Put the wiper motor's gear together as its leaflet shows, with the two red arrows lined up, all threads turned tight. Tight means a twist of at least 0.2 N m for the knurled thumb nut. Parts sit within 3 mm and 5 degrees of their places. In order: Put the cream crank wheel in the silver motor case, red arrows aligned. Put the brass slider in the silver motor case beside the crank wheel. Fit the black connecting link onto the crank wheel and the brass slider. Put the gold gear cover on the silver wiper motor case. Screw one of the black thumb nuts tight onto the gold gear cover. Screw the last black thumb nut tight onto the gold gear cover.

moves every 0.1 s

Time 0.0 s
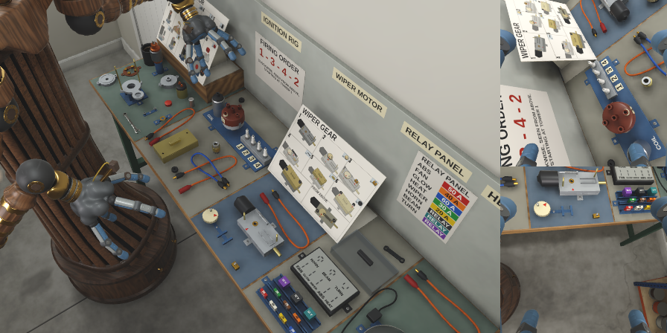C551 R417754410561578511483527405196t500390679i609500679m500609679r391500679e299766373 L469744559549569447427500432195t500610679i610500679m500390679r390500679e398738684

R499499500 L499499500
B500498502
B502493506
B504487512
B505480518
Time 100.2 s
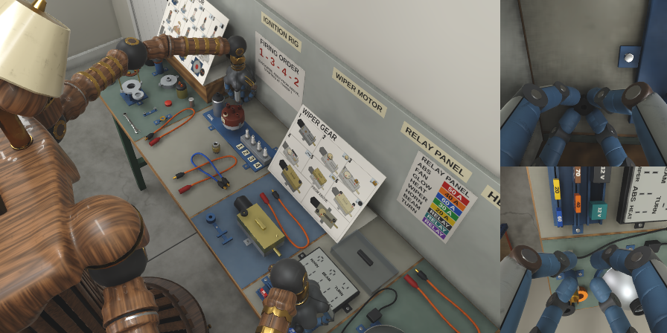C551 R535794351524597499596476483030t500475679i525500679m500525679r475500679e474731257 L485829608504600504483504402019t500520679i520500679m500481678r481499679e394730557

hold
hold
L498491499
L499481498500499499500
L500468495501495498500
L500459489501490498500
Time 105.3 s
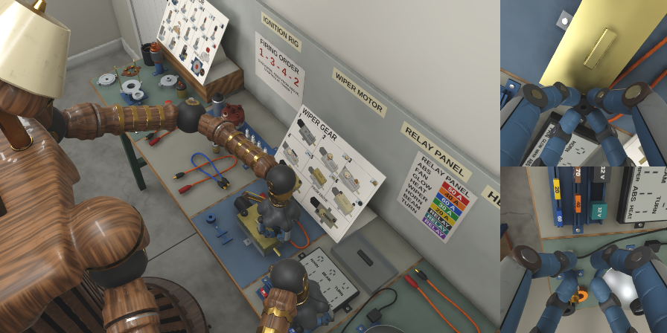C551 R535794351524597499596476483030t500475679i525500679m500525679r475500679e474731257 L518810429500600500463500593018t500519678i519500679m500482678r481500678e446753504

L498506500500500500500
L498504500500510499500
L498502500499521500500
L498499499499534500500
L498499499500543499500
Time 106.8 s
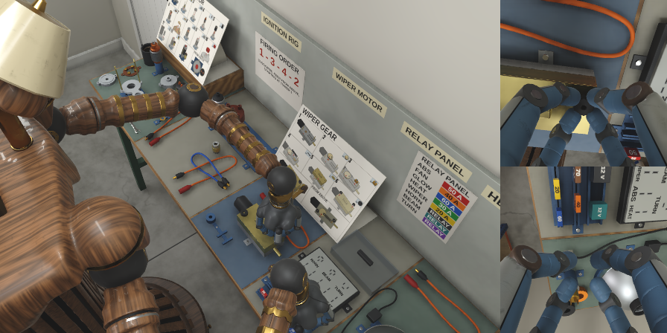C551 R535794351524597499596476483030t500475679i525500679m500525679r475500679e474731257 L518812429499600499599501487018t500519678i519500679m500482678r482500678e449738508

L499499500500547500500
L499499500500547500500e504486499
L499499500499547500500
L499499500499547500500
L499499500499546499500
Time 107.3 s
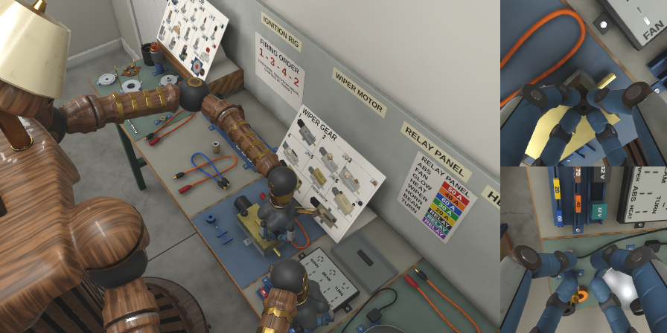C551 R535794351524597499596476483030t500475679i525500679m500525679r475500679e474731257 L518812429499600500559501419018t500519678i519500678m500481678r481500678e450732508

L499499500499546499500
L499499499499547500500e504488497
L499499499499547500500
L499499499499547500500
L499498499500547500500
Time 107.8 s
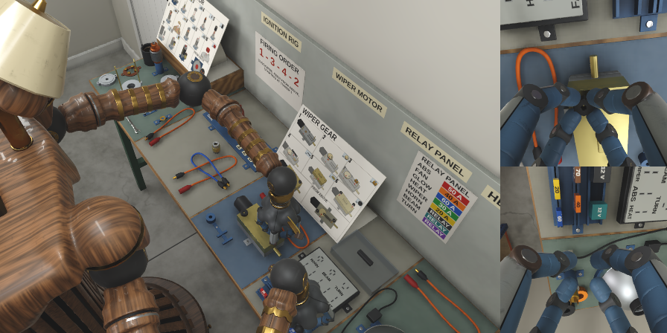C551 R535794351524597499596476483030t500475679i525500679m500525679r475500679e474731257 L518812429499600500464500407018t500519678i519500678m499482678r481500679e451726508

L499499499500547500500
L499499499499547500500
L499499499499546500500
L499499499499546500500
L499499499500547500500
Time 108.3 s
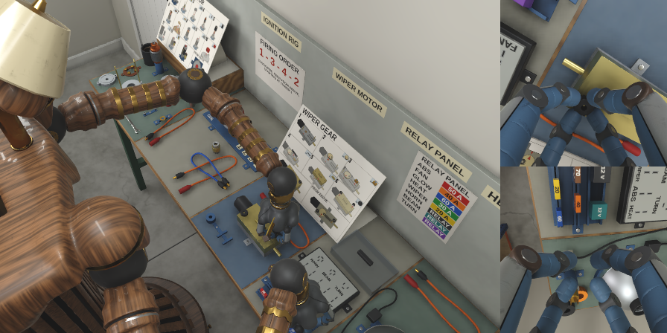C551 R535794351524597499596476483030t500475679i525500679m500525679r475500679e474731257 L518812429499600500405499470018t500519678i519500678m499482678r481500679e452723508

L499499499500547500500r522501487
L499499499499547500500
L498499499499545500500
L498499499500539499500
L498499499500530499500
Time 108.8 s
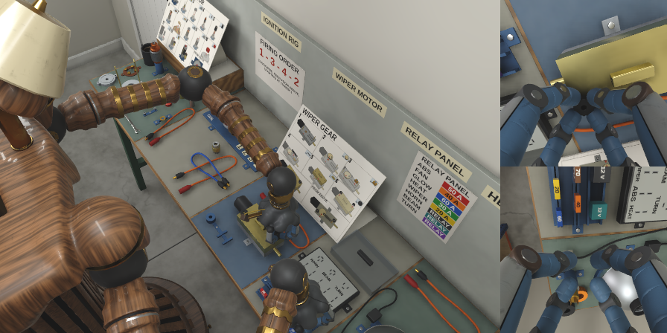C551 R535794351524597499596476483030t500475679i525500679m500525679r475500679e474731257 L518813429499600500412499547018t500519678i519500678m499482678r481500679e452721508

L498499499500516500500e502504496
hold
hold
Li480501489m500517491
L499499499500501500500t500493497i490501496m500508496r511500495
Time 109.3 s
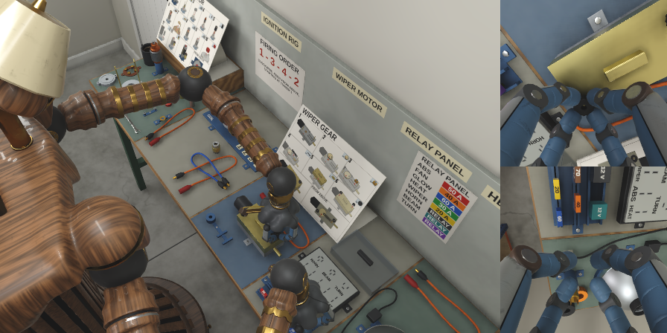C551 R535794351524597499596476483030t500475679i525500679m500525679r475500679e474730257 L518813429500600500423499564018t500519678i519500678m499482678r481500679e452721508

L499499499500502500500t500501500i500500501m500500501r500500501
L498498499500499500500i501500500m500499500r499500500
L498498499500494500500t500499499i499500499m500501499r501500499
L499498500500485500500t500499499i500500499m500500499r501500499
L499498500500476500500t500500499i501500499m500499499r500500498
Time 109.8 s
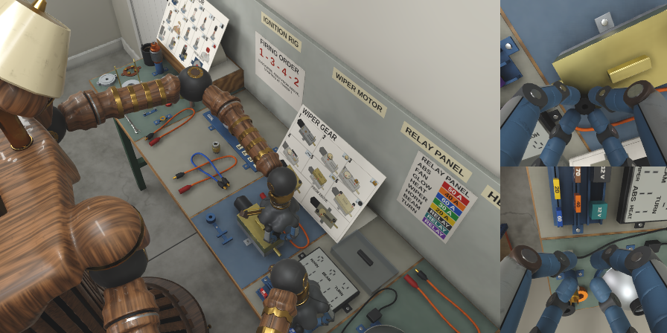C551 R535794351524597499596476483030t500475679i525500679m500525679r475500679e474731257 L518812429499600500415499553022t500522679i520500679m499480678r479500680e452721508

L498498500500466500500t500505500i507499500m500493500r494500499
L498498500500457500500t500506500r493500499
L498499501500453500500m501495501
L499499501501453500500t500501500i502500500r498500500e499507500
L499499500501453500500
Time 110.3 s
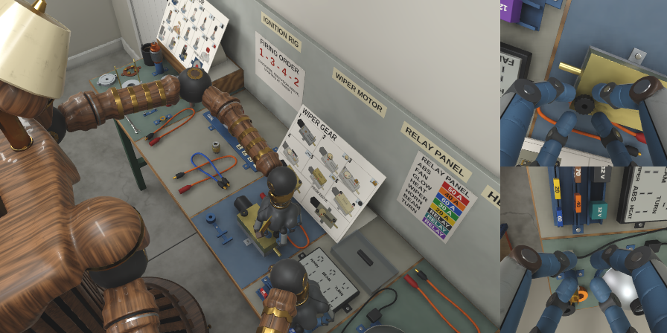C551 R535794351524597499596476483030t500475679i525500679m500525679r475500679e474731257 L518812429499600500404499472034t500527679i526500679m500474678r472500678e452723508

L498500500500453500500r501500500
L498499500500453500500
L498499500500452500500
L498499500500452500500
L499499500500453500500
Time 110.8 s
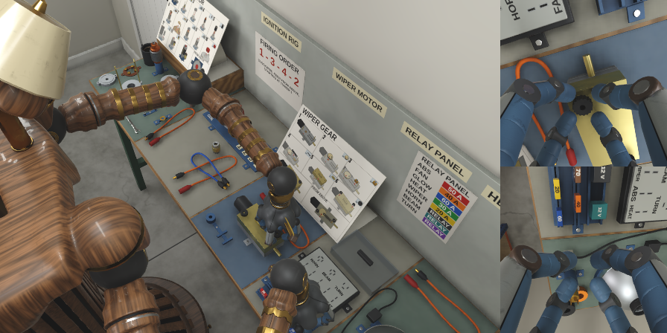C551 R535794351524597499596476483030t500475679i525500679m500525679r475500679e475731257 L517812429499600500464499407033t500527679i526500679m500474678r473500678e452725508

L499499500501453500500e500509497
L499499500501453500500
L498500501500453500500
L499499501500453500500
L499499500500453500500
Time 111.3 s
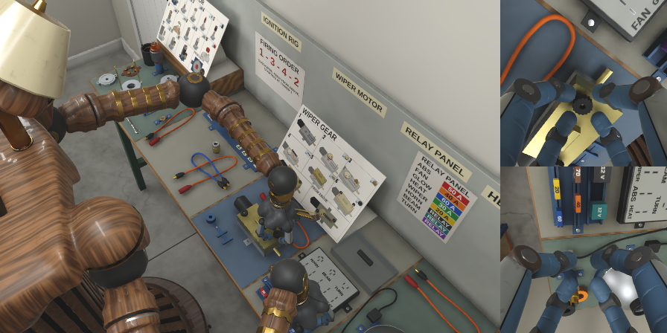C551 R535794351524597499596476483030t500475679i525500679m500525679r475500679e474731257 L518812429499600499552500415033t500527679i526500679m500474678r473500678e451728509

L499499500501453500500
L498499501501453500500
L498499501500453500500
L498500501500453500500e499511498
L499499500501453500500
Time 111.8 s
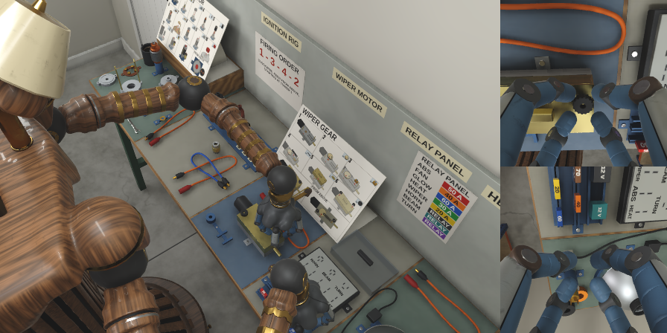C551 R535794351524597499596476483030t500475679i525500679m500525679r475500679e474731257 L518812429499600499599501489033t500527679i526500679m500474678r473500678e450732509

L499499500501453500500
L498500500500453500500
L498499501500452500500
L499499501500452500500
L499500500500453500500
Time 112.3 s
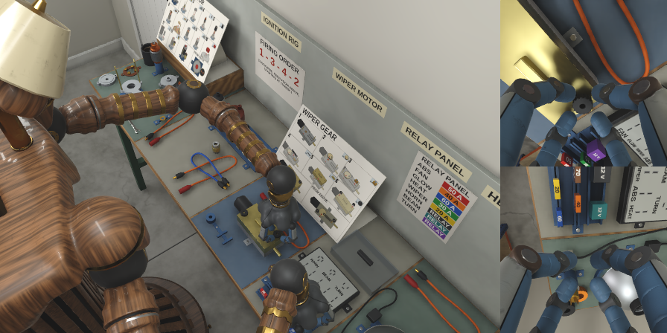C551 R535794351524597499596476483030t500475679i525500679m500525679r475500679e474731257 L518812429500600499569501573033t500527679i526500679m500474678r473500678e449735509

L498500500501453501500e500511495
L498500500501453501500
L498501500500453500500
L498501500500455500500t500497500i497500500m500503500r503500500
L499500500501461500500t500496500i495500500m500504500r504500500
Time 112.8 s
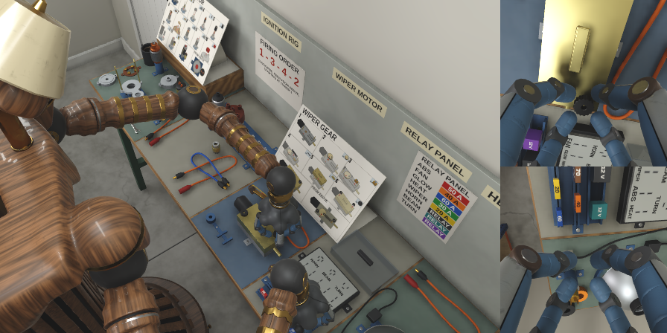C551 R535794351524597499596476483030t500475679i525500679m500525679r475500679e474731257 L518812429500600499495501600032t500526679i526500679m500474678r474500678e448741508

L499500500501470500500t500496500r504500500
L498500500500483500500t500496500i495500500m500504500r504500500
L498499500500496500500t500496500i495500500m500504500r504500500
L499499501500510500500t500496500i495500500m500504500r504500500
L499499501500523500500t500501500i499500500m500505500r505500500
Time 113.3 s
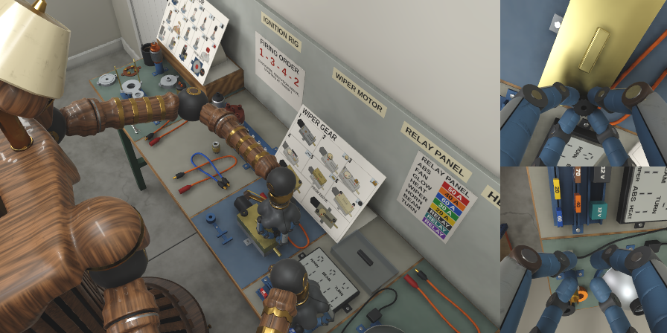C551 R535794351524597499596476483030t500475679i525500679m500525679r475500679e474731257 L518813429500600500477500597021t500520679i520499680m500480679r479500679e448742507

L499499500500536499500t500498499i496501498m500502499r502500499
L499499500499544499500t500492496i487502493m500511494r510500494e502494500
L499499501499547500500t500486493i480501488m500518489r517499489
L499499501500547500500t500485491i477501486m500520487r520499487
L499498500500547499500t500486492r519499489
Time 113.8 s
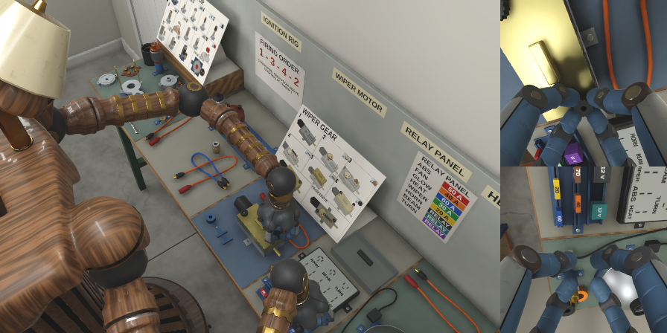C551 R535794351524597499596476483030t500475679i525500679m500525679r475500679e474731257 L518813429499600500558501581018t500519678i519498679m499482678r482501678e449738508

L499498500499547499500m501520488r519499489e504486500
L499498500499546500500
L499498500500546500500
L499498499500547499500
L499498499499547499500
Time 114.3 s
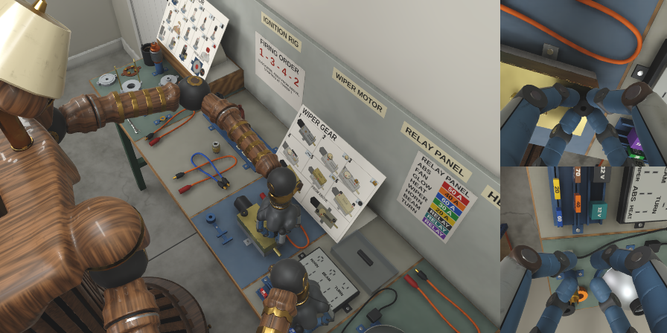C551 R535794351524597499596476483030t500475679i525500679m500525679r475500679e474731257 L518813429499600500599501514018t500519678i519498679m499482678r482501678e451731508

L499498499499547500500
L499498499499547500500
L499498499499547499500
L499498499499547499500
L499498499499546500500
